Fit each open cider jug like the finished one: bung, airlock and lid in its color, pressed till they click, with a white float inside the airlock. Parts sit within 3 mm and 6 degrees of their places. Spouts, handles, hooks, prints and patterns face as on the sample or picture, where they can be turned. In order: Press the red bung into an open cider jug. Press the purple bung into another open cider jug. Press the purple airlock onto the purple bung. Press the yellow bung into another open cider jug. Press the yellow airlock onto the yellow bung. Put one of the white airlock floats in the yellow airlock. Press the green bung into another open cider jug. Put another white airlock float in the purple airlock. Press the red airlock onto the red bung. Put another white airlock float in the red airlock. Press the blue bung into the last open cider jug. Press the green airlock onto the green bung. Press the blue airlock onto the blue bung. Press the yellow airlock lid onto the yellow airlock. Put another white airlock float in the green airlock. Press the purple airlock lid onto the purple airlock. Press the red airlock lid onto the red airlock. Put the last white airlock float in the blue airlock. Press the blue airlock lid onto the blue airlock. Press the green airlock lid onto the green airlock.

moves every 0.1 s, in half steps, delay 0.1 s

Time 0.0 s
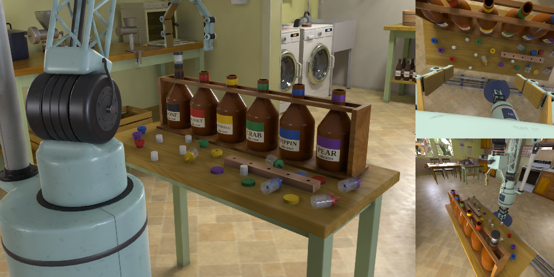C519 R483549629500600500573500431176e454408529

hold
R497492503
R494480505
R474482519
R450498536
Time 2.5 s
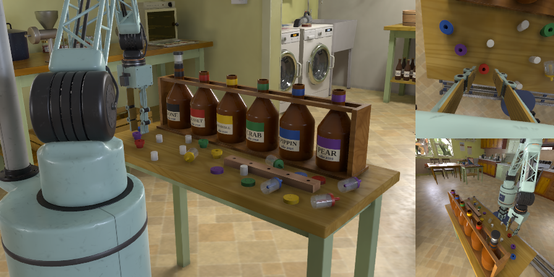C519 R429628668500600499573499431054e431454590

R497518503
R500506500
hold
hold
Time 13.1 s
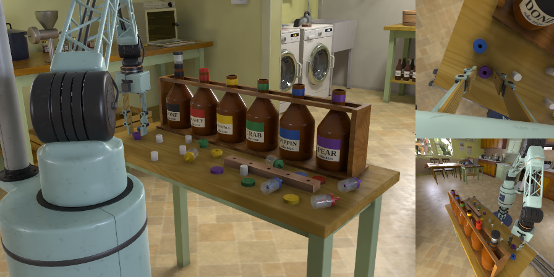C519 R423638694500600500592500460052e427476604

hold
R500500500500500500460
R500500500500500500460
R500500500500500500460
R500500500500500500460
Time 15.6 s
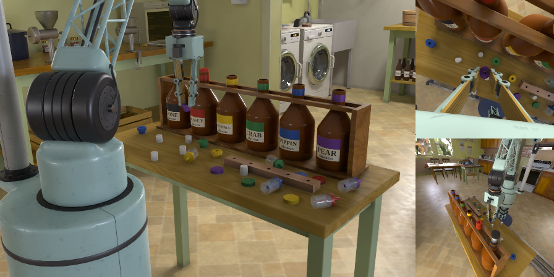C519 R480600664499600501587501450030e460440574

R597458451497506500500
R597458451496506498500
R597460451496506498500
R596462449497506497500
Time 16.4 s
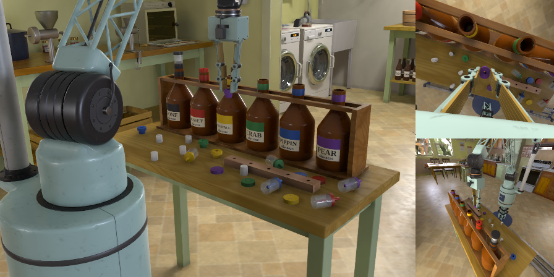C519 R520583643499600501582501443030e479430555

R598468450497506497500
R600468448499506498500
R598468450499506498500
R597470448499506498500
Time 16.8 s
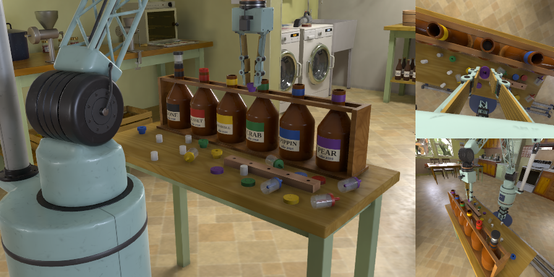C519 R538577634499600501580501440030e488428547

R598472450497506497500
R600474448497506497500
R600476448
R600478448499504498500
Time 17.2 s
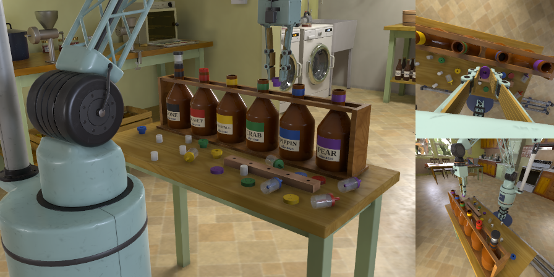C519 R561570622499600500577501436030e497428541

R600480448500506497500
R600484448497506497500
R600486448497506497500
R597494451
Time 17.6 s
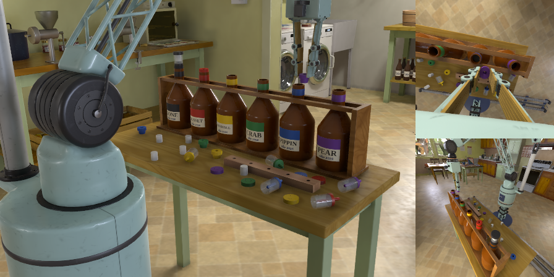C519 R581565611499600501575501434030e507430535

R589498454500504497500
R573506463
R557514471499502496500
R533518483
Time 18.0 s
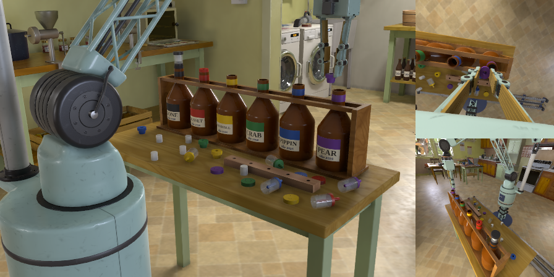C519 R600565601498600501573502432030e517434531

R515516493
hold
R500504500
hold
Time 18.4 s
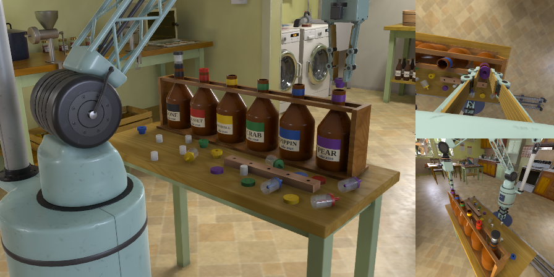C519 R604568599500600500573500431032e520436531

hold
hold
hold
hold
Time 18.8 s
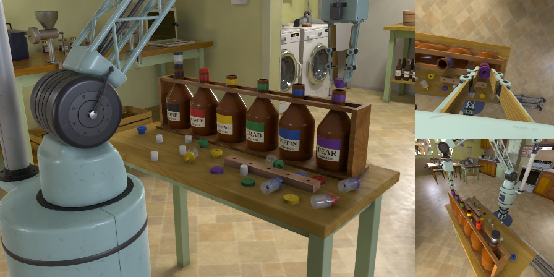C519 R604568599500600500573500431035e520436531

R497508500
R497516500
R497522500
R500522500
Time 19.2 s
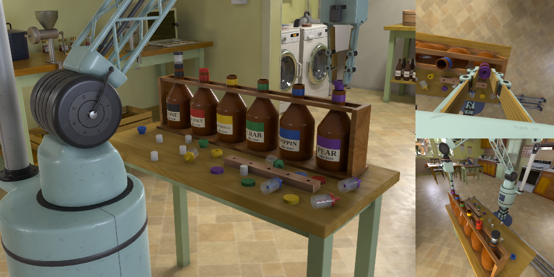C519 R604570599500600500573500431035e520436531

R500520500
R500520500
R500522500
R500524500
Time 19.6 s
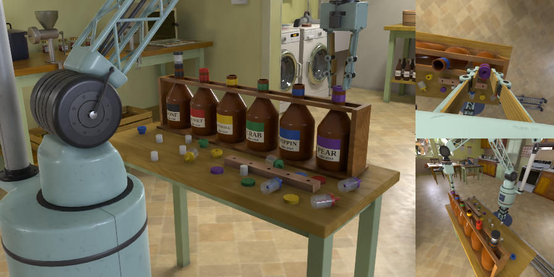C519 R604574599500600500573500431035e521437532

R500534500
R500544500
R500546500
hold
hold
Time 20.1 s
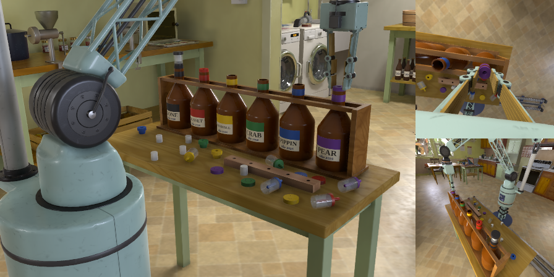C519 R604574598500600500573500431036e522438533

R500524500
R500504500500502500517
R498500501
R498500501500500500500
hold
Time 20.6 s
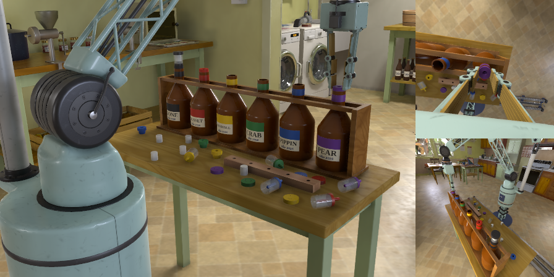C519 R604574598500600500572500431040e521437532

hold
hold
R502496499
R499488496
R497476490
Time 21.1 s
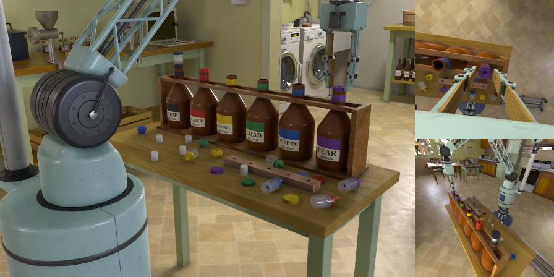C519 R604574599500600500573500431053e521437532

R488474463502504496500
R482480434504508492500
R477504413507510489500
R477532407508512488500
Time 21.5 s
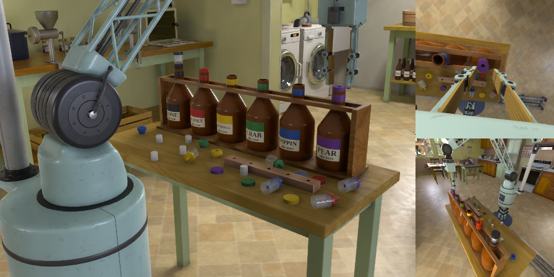C519 R602570592503600501571499429053e516431526

R480560410505512488500
R484570417505512488500
R490582428505512488500
R493590435505512488500
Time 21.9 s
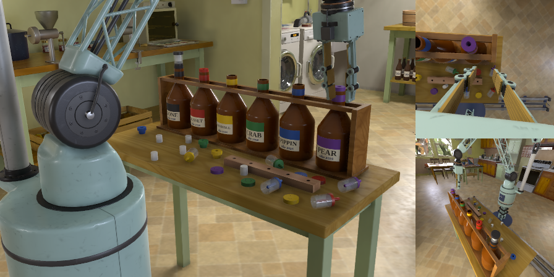C519 R598580573513599507564497424053e511422515

R497594443507512489500
R500598450507510489500
R504604455508510488500
R505604465510510490500
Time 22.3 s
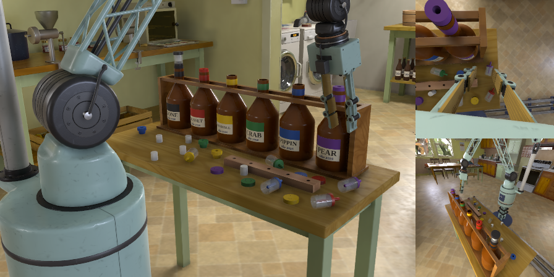C519 R597599561521597511557497418053e516425513

R507598471508508491500
R512592480508506494500
R510576490505506496500
R509554492504504499500
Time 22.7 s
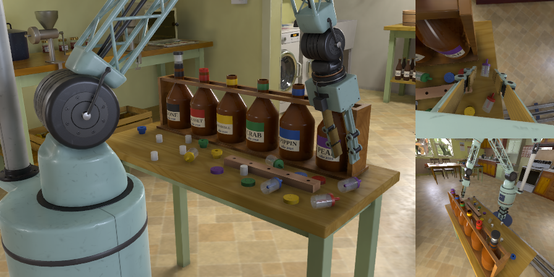C519 R598620555529595516552498415053e528434516

R509534495
R506520498502500499500
R503510500
R503502500
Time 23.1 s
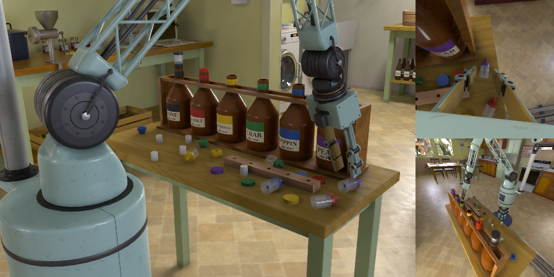C519 R600629554530594517551500414053e535440517

hold
hold
hold
R505518503
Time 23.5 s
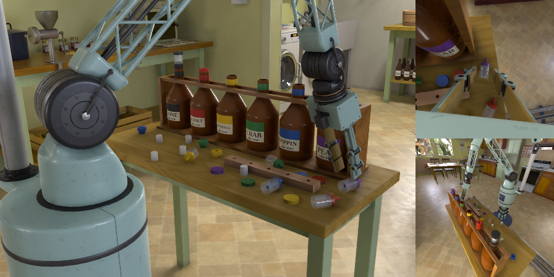C519 R600629554530594517551500414053e535441518

R511536507
R515548508
R514544507
R511534507
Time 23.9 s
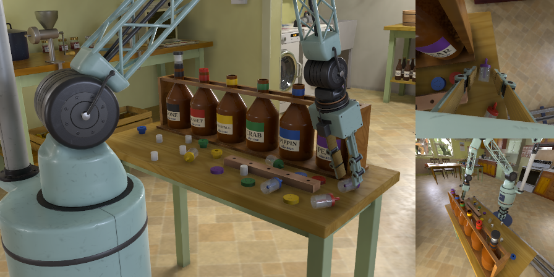C519 R602636555529594517551500414053e539446520

R508524504
R504510502
hold
hold
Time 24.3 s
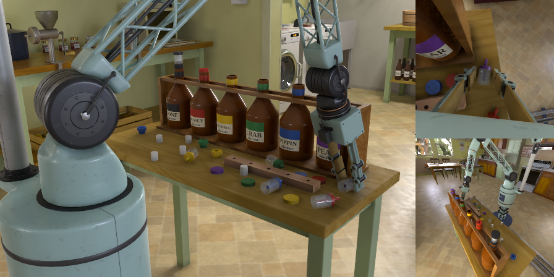C519 R604640556530594517551500414053e543450522

R499500498500500500460
R500500500500502500460
R500500500500502500460
R500500500500500500460
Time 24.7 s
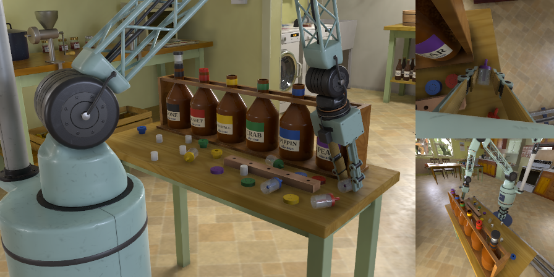C519 R604640556530594517550500413037e543450522

R500500500500498500490
R500500500500500500490
R500498500500500500490
R497488500
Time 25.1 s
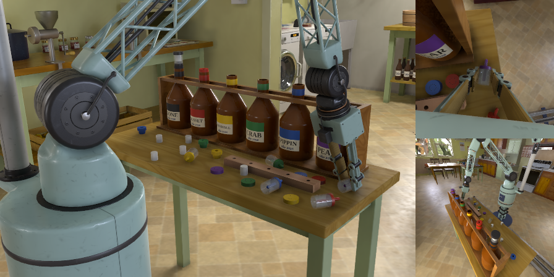C519 R604640556530594517550500414037e543450522

R493472498501502502500
R492450499501510504500
R492434499500518510500
R490428503500526516500
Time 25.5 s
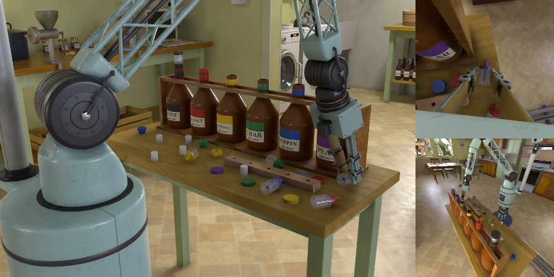C519 R602633556529594517546501411036e539446520

R491426505501532520500
R491428508504534520500
R492432509505532522500
R493436511505532522500
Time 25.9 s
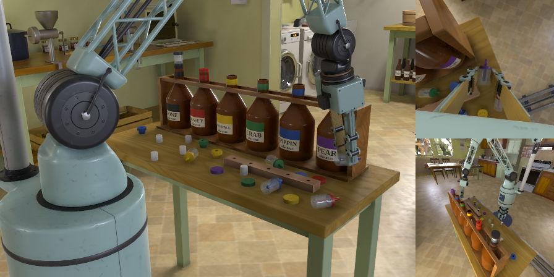C519 R600618557521597513525507403036e530436516

R495440512506530523500
R496440511509530524500
R498444510510530525500
R497446513510530525500
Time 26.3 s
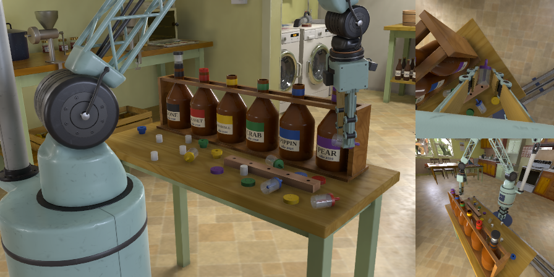C519 R599606559508599514501514401036e526431512

R497446515510528525500
R500446516512526527500
R500448516513526528500
R500450518514526530500
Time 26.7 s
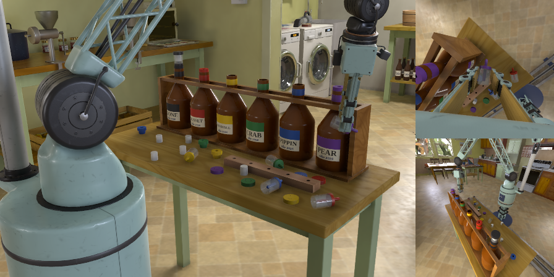C519 R599594562494598520478518404036e526430508

R500450518514524530500
R503450519514522530500
R502450522516522531500
R504450523517520533500
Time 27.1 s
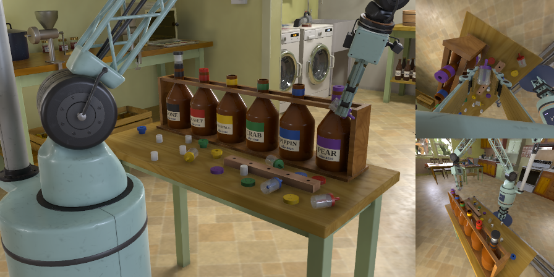C519 R599585565482594529461520410036e530431504

R503450526517518536500
R505452527517516536500
R506454529517516536500
R507452533519514536500
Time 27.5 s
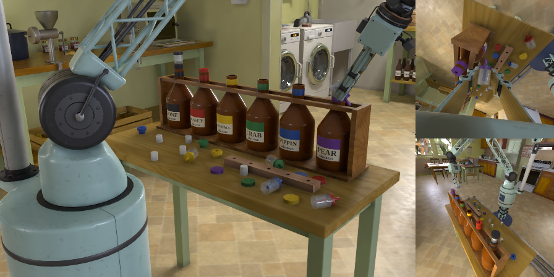C519 R599573571464584542443516419036e537435501

R508454538521512537500
R510454541521508537500
R511458545521504537500
R516464554522502539500
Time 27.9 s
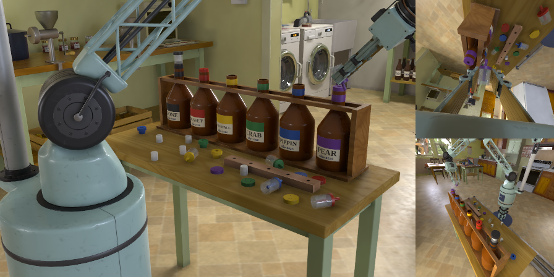C519 R601562578449568553434510425036e546444500

R520472559523500538500
R523486562522496536500
R520500559522494533500
R517518548519496529500
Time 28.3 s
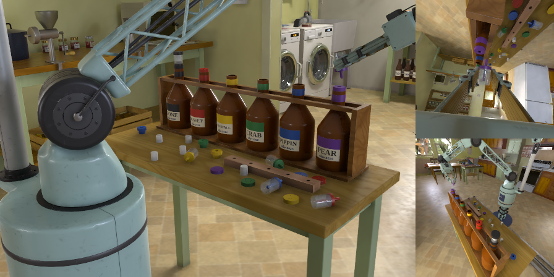C519 R605557590434548558435502424036e559460505

R511528532515498524500
R507528518
R504522507
R501512502
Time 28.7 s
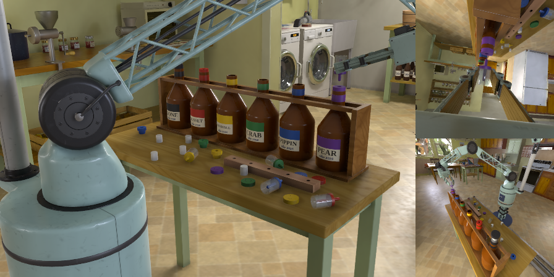C519 R607562596427534560437500423036e569478510

hold
hold
R498500501
hold
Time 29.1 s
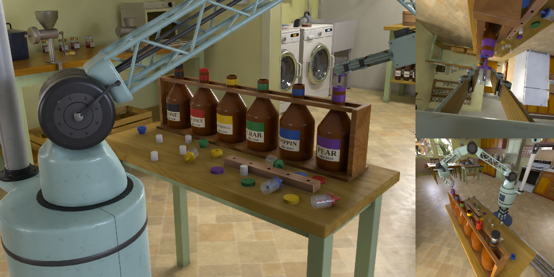C519 R607563596428534560436500423036e569479510

hold
hold
R500510500499500498500
R500520500497500497500
R500530500497500497500
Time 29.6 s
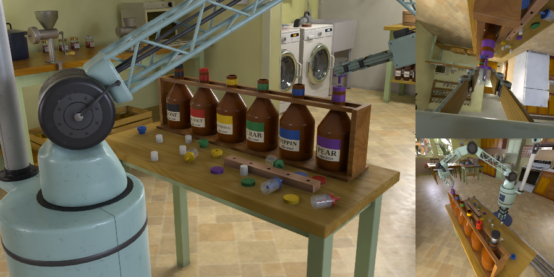C519 R607564596428535560436500423036e569479510

R500532500
R500530500
R500528500
R502524499
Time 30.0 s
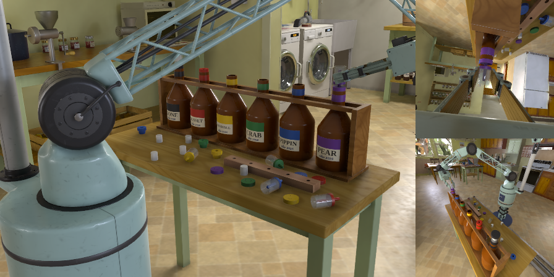C519 R607570596428536560436500423036e570481511

R500522500
R500526500
R498532501
hold
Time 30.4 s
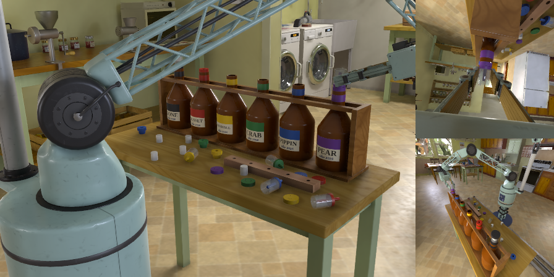C519 R607572596428534560436501423036e572484511

R498534501
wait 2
R498516501
R500502500495500497514
R500500500
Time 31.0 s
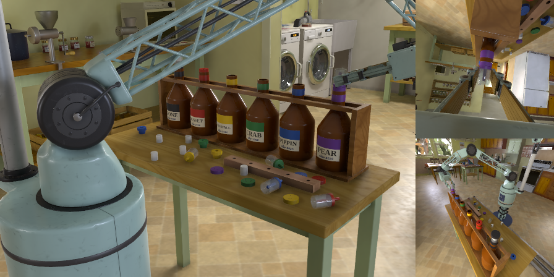C519 R607572596428534560436501423036e572484511

hold
hold
hold
hold
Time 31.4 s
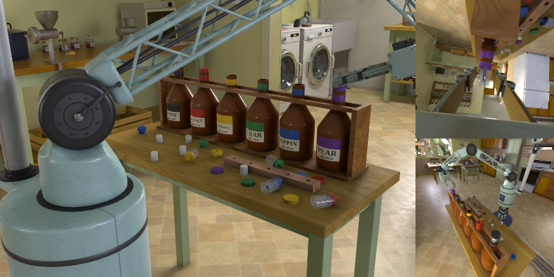C519 R607572596428536560436500423051e571483511

R500498500
R506488495
R515476487
R522450474
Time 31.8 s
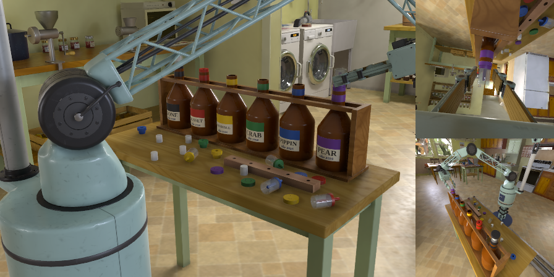C519 R607571596428537560436500423051e571482511

R517430470
R480424483
R439440501
R406470521499496496500
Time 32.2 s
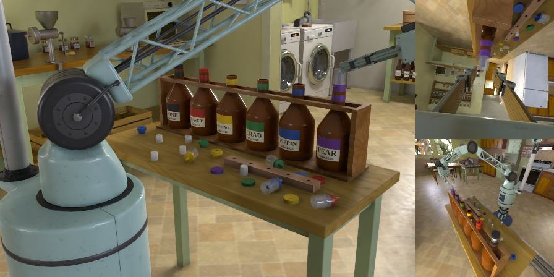C519 R610558590429537560436500423051e568475507

R396500531497490490500
R391524541495484481500
R394534541491480474500
R397542541489478468500
